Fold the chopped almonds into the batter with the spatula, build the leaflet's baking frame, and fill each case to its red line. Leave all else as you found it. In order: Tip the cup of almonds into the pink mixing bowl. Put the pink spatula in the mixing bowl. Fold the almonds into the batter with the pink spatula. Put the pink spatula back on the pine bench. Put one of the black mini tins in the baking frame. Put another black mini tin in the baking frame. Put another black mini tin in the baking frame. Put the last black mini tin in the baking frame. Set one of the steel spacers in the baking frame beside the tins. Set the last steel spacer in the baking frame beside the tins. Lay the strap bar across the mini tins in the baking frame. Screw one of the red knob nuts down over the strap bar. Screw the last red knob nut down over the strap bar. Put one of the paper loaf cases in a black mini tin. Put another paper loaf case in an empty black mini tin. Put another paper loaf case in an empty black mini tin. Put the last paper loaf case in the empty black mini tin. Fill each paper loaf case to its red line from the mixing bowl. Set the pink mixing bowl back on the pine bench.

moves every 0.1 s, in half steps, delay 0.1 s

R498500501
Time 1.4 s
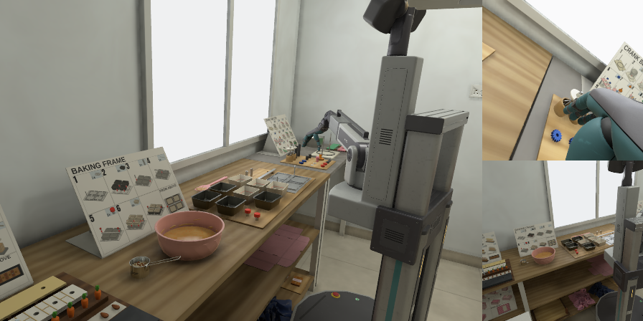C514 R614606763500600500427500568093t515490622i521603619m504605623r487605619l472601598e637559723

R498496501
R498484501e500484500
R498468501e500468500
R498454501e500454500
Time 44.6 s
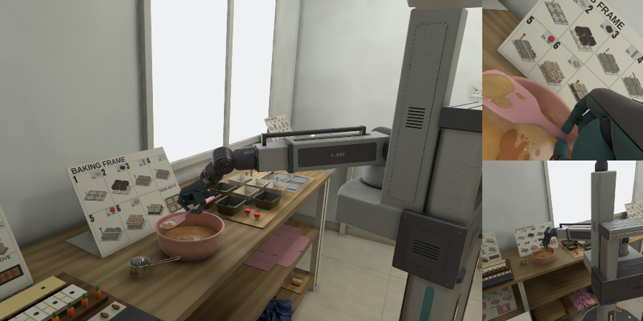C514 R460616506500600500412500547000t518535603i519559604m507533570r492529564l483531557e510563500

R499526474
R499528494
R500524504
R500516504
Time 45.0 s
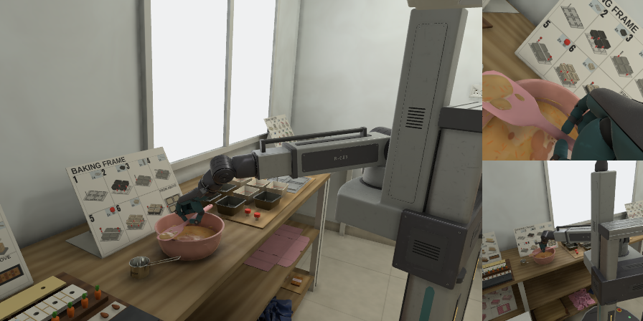C514 R460620500501600500412500547000t517535603i519559604m507533570r492529564l483531557e510567496

hold
R501504502
hold
hold
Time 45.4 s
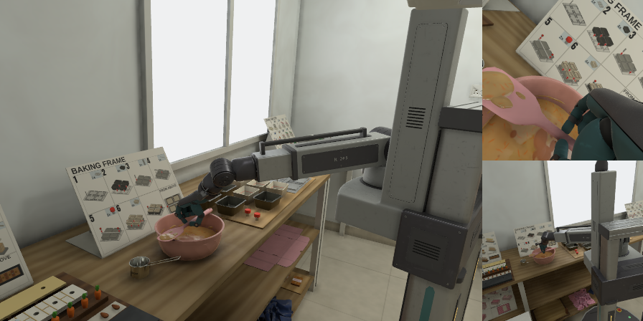C514 R460622500500600500412500547000t517535603i519559603m507533570r492529564l483531557e510568497

R499500503
hold
hold
hold
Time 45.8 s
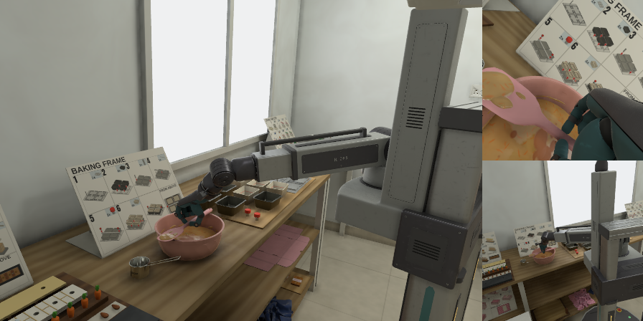C514 R460622500500600500412501547000t517535603i519559603m507533570r492529564l483531557e510568497

R499500503
hold
hold
hold
Rt500501500i501495497
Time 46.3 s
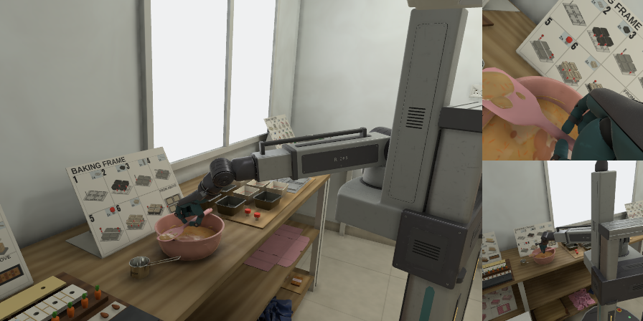C514 R460622500500600500412501547000t517535603i519559603m507533570r492529564l483531557e510568497

Ri500498499r500500499l501500500
Rt500499500i500501500r500500499l500500499
Rr499500500l500500501
Rt500498500r499500500l500500501
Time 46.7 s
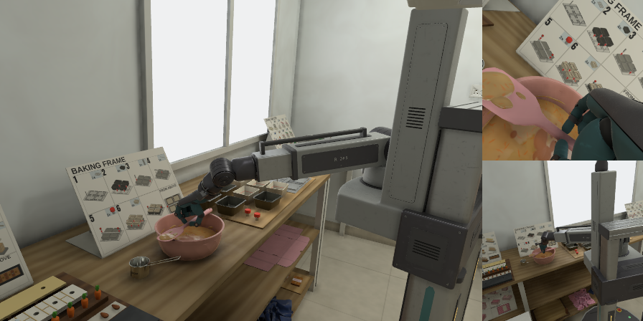C514 R460622500500600500412501547000t517535603i519560604m507533570r492529564l483531556e510568497

Ri500501500r500500501l500500501
Rt500497501i499502500r501500500
Rt499493500i498508501m500500503r500500503l500500503
Rt499490502i498509502m500501510r500501507l500500505
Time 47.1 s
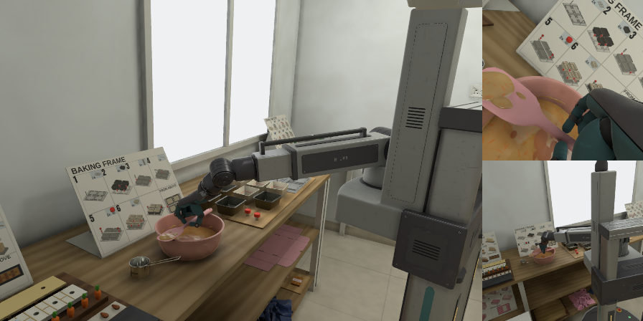C514 R460622500501600500412501547002t517531604i518563604m507533570r492529566l482531557e510568497

Rt500495500i499506501m500501507r500501506l500501509
Rt501499500m499502511r500502508
R502500504m499503508r500502506l500501507
Rm500501503r500501503l500501502
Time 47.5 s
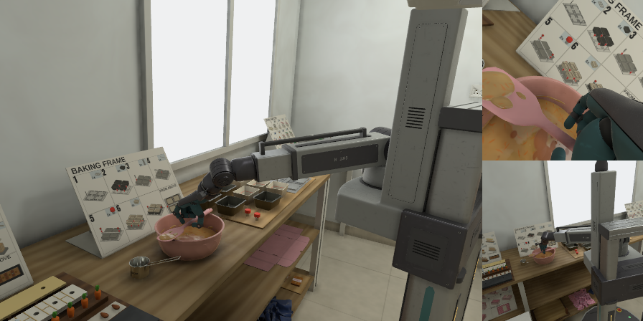C514 R460622500501600500412501547011t517526604i517569605m507534581r492530574l482532565e510568497

R502488504m500501503r499501503l500501504
R500472504m500501503
R504460514l500500503
R511458524
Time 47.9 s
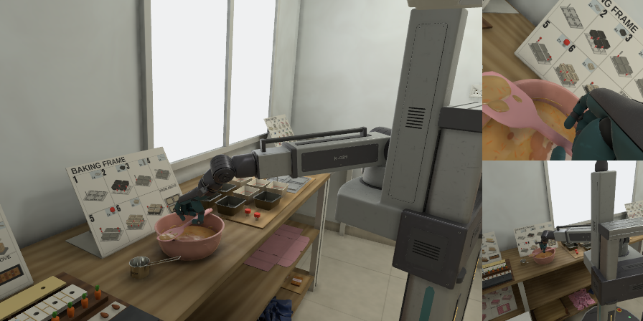C514 R460618501500600500412501547012t518526604i517569605m506536586r491531578l482532569e510566497

R517464532
R518472536
R513480529
R508488518
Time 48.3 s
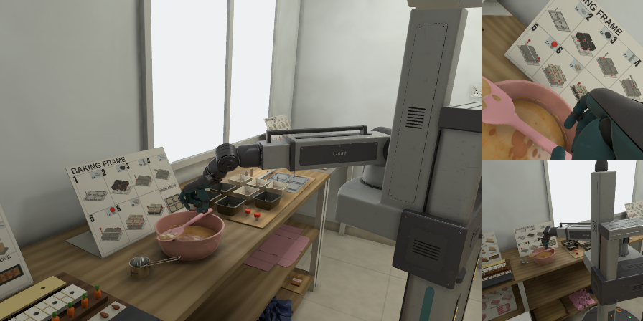C514 R464611508500600500412501547012t518526604i517569605m506536586r491532579l482532570e514559503

R504496509
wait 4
R500500504
hold
hold
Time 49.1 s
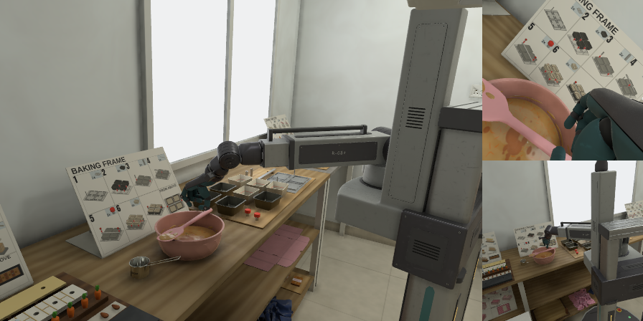C514 R464610509501600500412501547012t518526604i517569605m506536586r491532579l482532570e515559504

hold
Rt500500501i500500502
Rt501496506i499507509m499505509
Rt502484514i500519514m498523527
Rt500473517i503529512m498545535
Rt499471512i505525505m499562526
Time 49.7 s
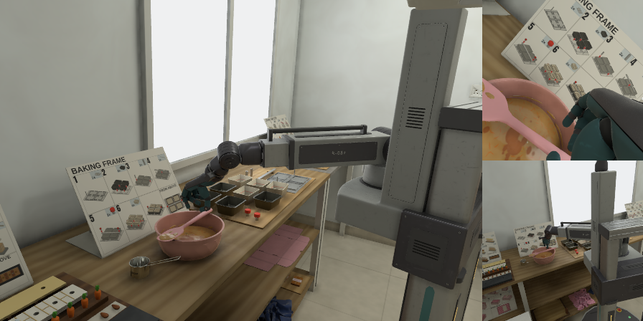C514 R464610509501600500412501547033t519517614i517582617m505548605r491532579l482532570e515559504

Rt497478505i506515500m502544511
Ri504506498m502528500
Rt498495499m502510499
hold
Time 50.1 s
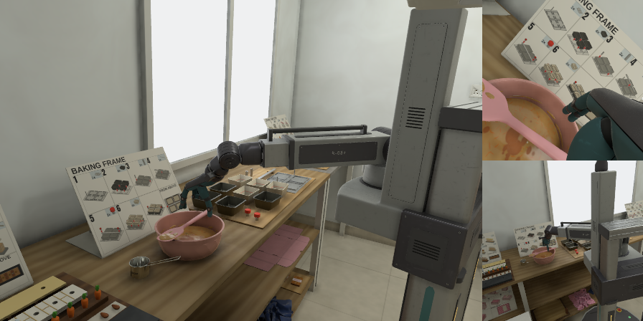C514 R464610509501600500412501547093t516491623i523603619m506602623r491532579l482532570e515559504

R499504503t499503500i501497501m500495500
R499514503499498498500t499507500i501494502m500490500
R499524503t500510500i500491503m500488500
R500526504497498499500t500511500i500490503m500489500
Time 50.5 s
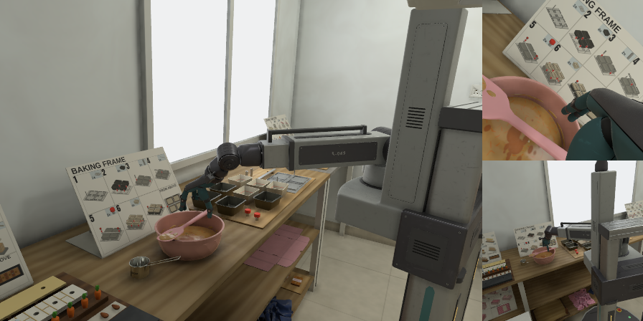C514 R464613509501600500411501547085t515497622i524598621m506596623r491532579l482532570e514561504

R500524504497498499500t500511500i500489502m500489500
R499520503499498498500t500511500i500489501m500489500
R499514503499498498500t500510500i500489501m500489500
R499506503t500508500i500489500m500489500
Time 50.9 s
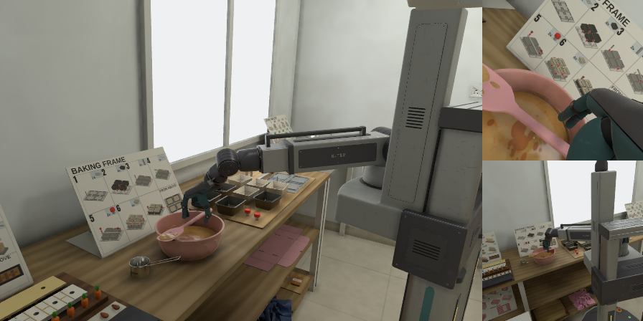C514 R464618509502600499411503545059t515510622i524584623m506582623r491532579l482532570e514564505

Rt500506500i500489500m500489500
Rt500506500m500489500
Rt500507500i500492500m500489500
Rt500508500i500491500m500489500
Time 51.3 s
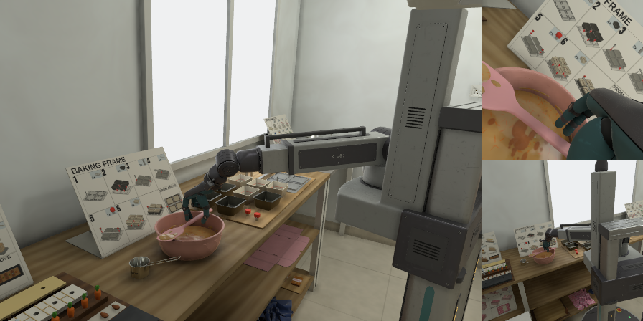C514 R464618509503600498411503545038t515517622i524573623m506569623r491532579l482532570e514564505

Rt500508500i500490500m500492500
Rt500508500m500494500
Rt500509500i500493499m500496500
Rt499510500i500495499
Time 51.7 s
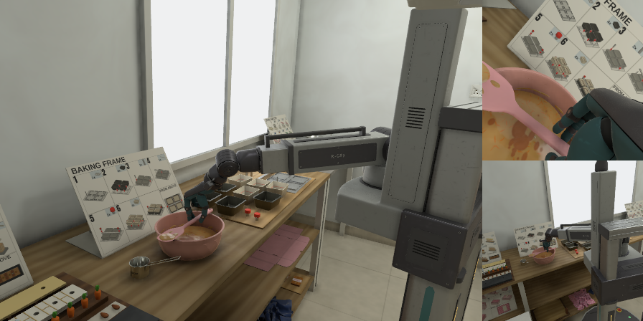C514 R464618509503600498411503545019t516527622i524562623m506560623r491532579l482532570e514564505

Rt500504499i500499500m500498499
Rt501510496i499495499m500492497r500499497l501500499
Rt502519492i498490497m499487494r501499496l501499496
Rt503525489i498487496m499484492l502499496
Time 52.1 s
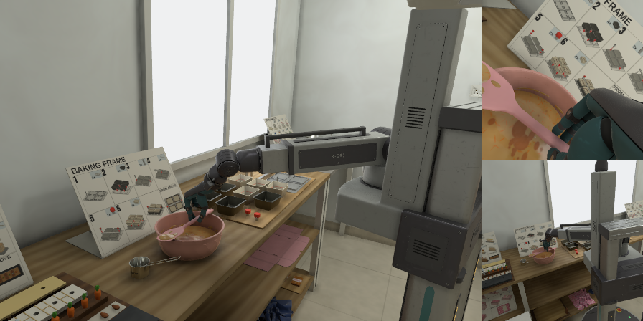C514 R464618509503600498411503545013t515531622i523559622m507559623r491531577l482532568e514564505

Rr500499496l502499496
Rt503525489i498488496m498484493r500499496l502500496
Rr500499496l501499496
Rr500499496l501499496
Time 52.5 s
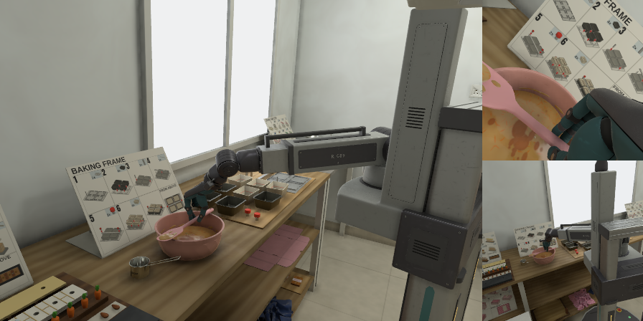C514 R464618509503600498411503545011t516532621i524558622m505558623r492530573l484531563e514564505

Rr500499496l500499496
hold
Rt502525489r500499496
Rr500499496l500501499
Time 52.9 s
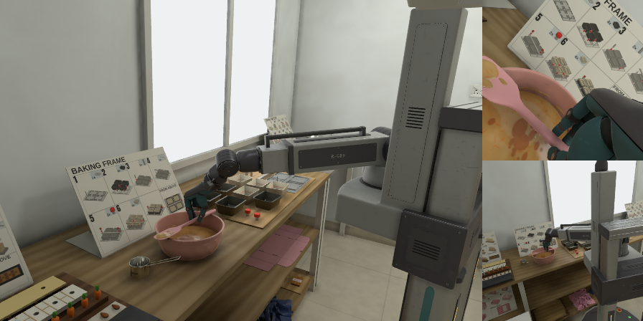C514 R464618509502600498411503545011t516532622i523558622m503556623r492529568l484530559e514564505

hold
Rt501525489r500500496l500501499
hold
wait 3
R501488502t501524490r500501498
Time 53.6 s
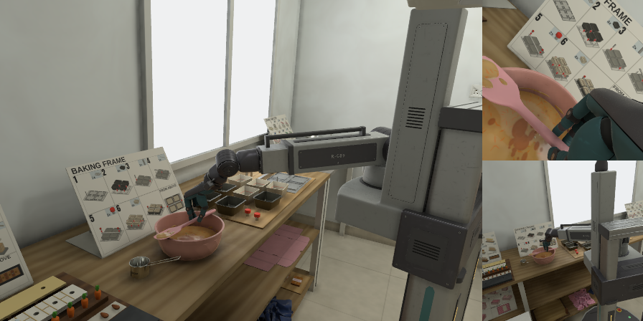C514 R464618509503600498411503545011t515532621i523558622m503556623r492528565l483531557e514564505

R501476502
R499470503t500523490
R499470503
R500476504
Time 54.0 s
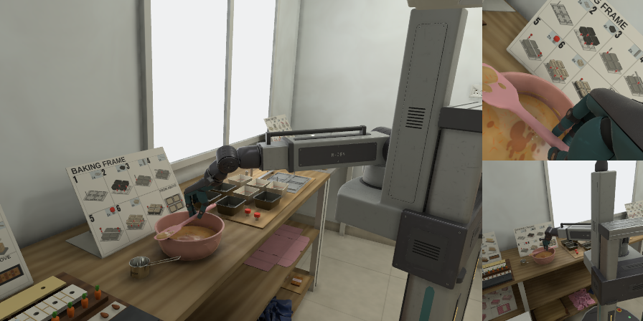C514 R464613509503600498411503545011t515532621i523558622m503556623r492529565l483531557e514560505

R500484504t500522491
hold
hold
hold
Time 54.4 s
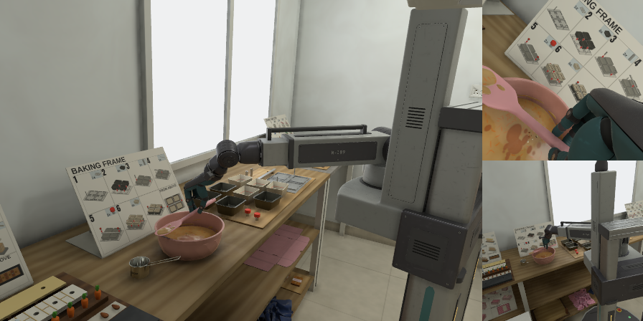C514 R464610509503600498411503545011t514531622i523558622m502556623r492529564l483531557e514558505

R502492504505498498500
R502484505511498495500m503486492
R502474510520496491500
R504466514527494488500
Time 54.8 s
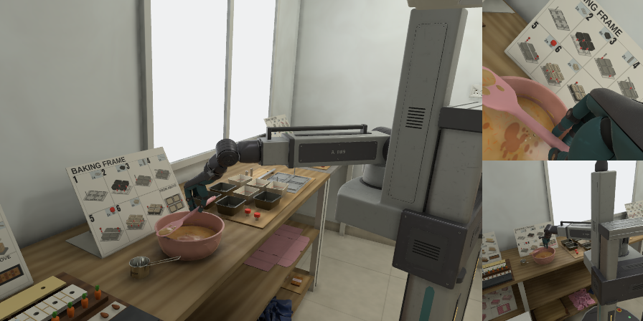C514 R465608510505600504410503544011t514531622i523557622m507557623r492529564l483531557e513556503

R505462515533494485500i498492497m496488494
R506462517533494485500
R505462515533494485500
R507462515534492487500t503522491m498485493
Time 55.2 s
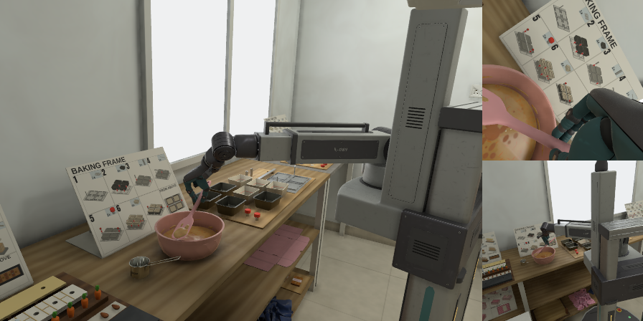C514 R466600514515595528409502541011t513531621i522556621m506558623r492529564l483531557e510551496

R507462515534492487500
R507464515535494484500
R501472508535494484500m501485492
R497482499533494485500
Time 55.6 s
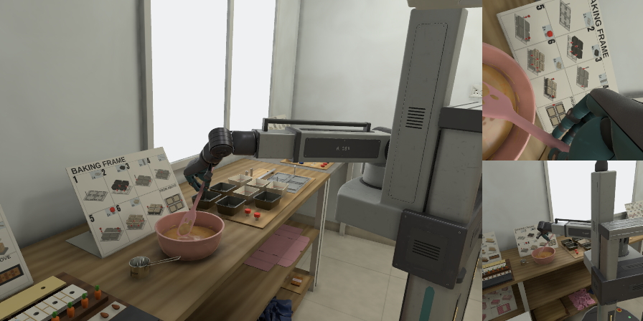C514 R468592517522583552407502536007t515534621i522554620m503558624r492529564l483531557e507549490

R494494487533494485500t499518493i500497499m501483490
R492502482533494485500
R489506476533492485500
R488508475534492487500t498520492i500499500m496485492
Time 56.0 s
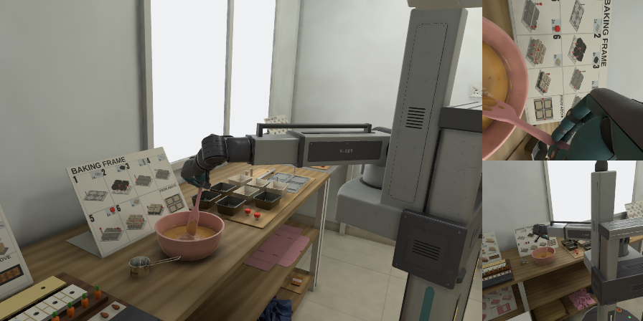C514 R467590515527567569406504533007t517533621i522551620m510558623r492529564l483531557e504552482

R488508475534494487500
R489508476533494485500
R489508476533494485500t498518493i500502501m495486493
R490510478531494486500t498513495i501505501m495487494r500500498
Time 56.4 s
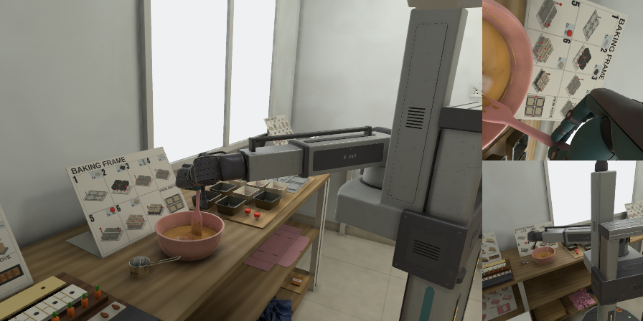C514 R464591509529542586404506529007t516533621i522551620m510558623r492529564l483531557e499564468

R492514482525494488500
R494520487520496491500i500502501m499486493
R496522495t498511496i500499500
R498520501
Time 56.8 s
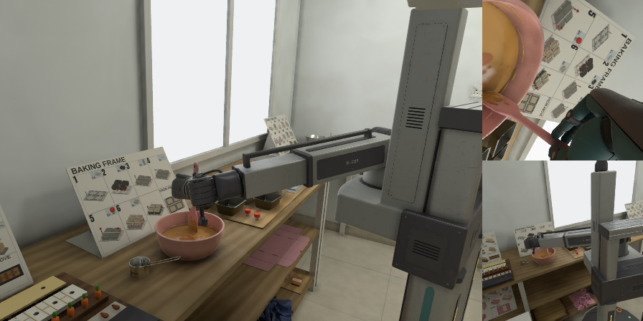C514 R462594505528524593404509527008t516534621i523555621m505558623r492529564l483531557e497573463

hold
R502504504500498500500
hold
R499500503
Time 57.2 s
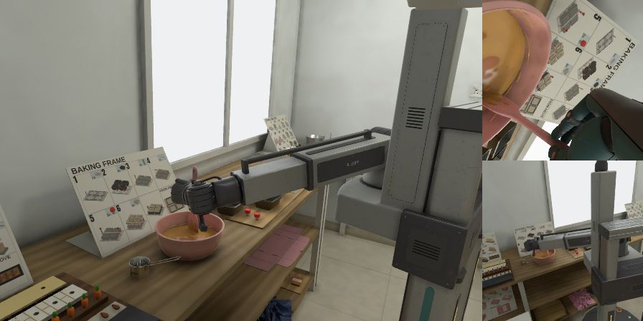C514 R463596505527523593404509526008t516534621i523554621m505558623r492529564l483531557e498574463

hold
hold
hold
R500502504t497512495m500485492
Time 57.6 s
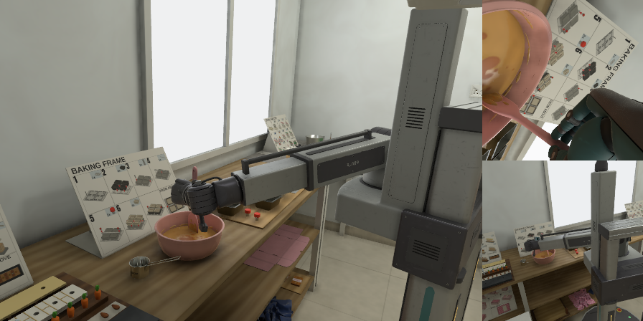C514 R462596505527523593404509526008t516534621i523554621m505558623r492529564l483531557e498574463

R500504504
R499506503
R501506502i500501500m497487493
R501506502
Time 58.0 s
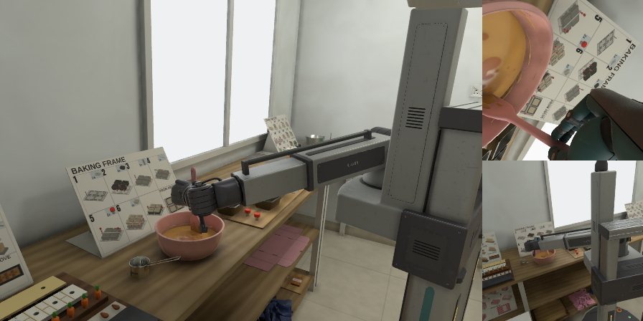C514 R462597505527523593404509526008t515532621i523553621m509557623r492529564l483531557e498575463

R499506503
R499508503500502500500
R500506504m500486493
R500506504
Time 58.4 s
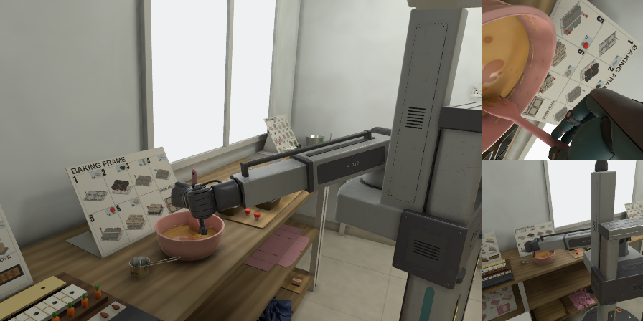C514 R462599505528523593404509527008t514533621i523554621m505557623r492529564l483531557e497577463

R499498503t500515495i500499500m501485492
hold
hold
Rt503517494i499494498m497492498
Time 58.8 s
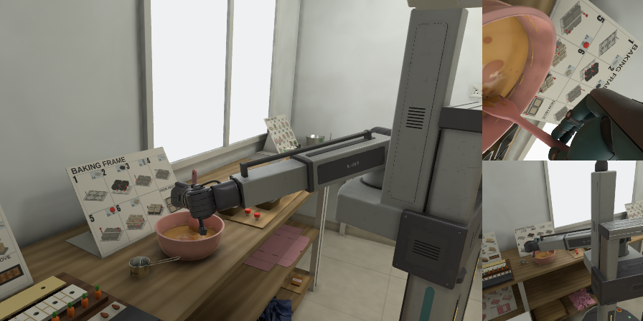C514 R462599505528523593404509527004t514535621i523554621m509553621r492529564l483531557e497577463

Ri499493497m498496500
Rt503512496i499494498
Rt502514494i499494498m499492497
Rt500494503i501503501m501504502r499500504l500500505
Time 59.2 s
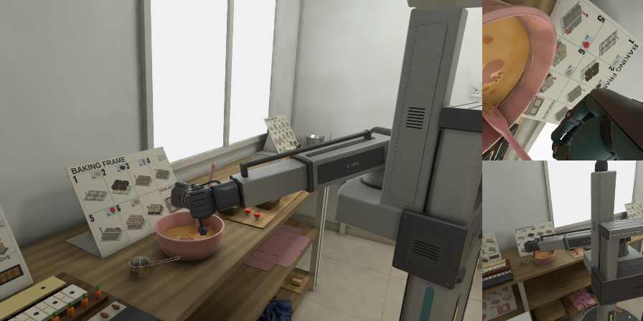C514 R462599505528523593404509527000t515542619i523551620m506549621r492529564l483531557e497577463

Rt499497503i501501500m500503502r499502514l499501514
Rt499500502
Rt499503501
Ri500501500
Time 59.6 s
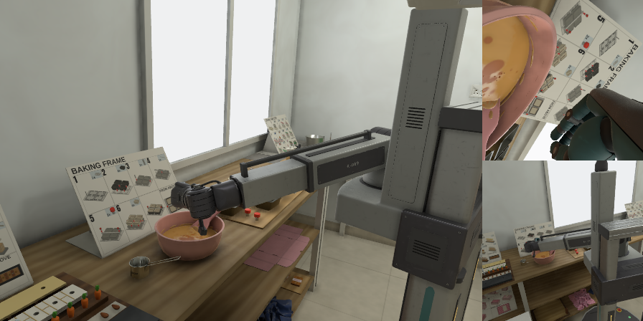C514 R462599505528523593404509527000t515540622i524552620m506552623r492531577l482531569e497577463

Rt501507497i499498499m500496498r500500499l501501500
Rt502515493i498493498m499491496r500499496l501500497
Rt503519490i497491497m499489495l502499496
Rt501509496i499495499m499495498r500499496l502499496
